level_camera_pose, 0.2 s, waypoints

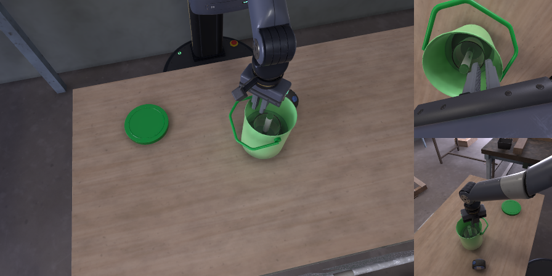R 118 638 405, 0 100 1, -83 0 56, 12. Camera 807, -3 90 44, 100 3 0
R530660351500600501417500556012

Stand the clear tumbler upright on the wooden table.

R529668351500600501417500556012
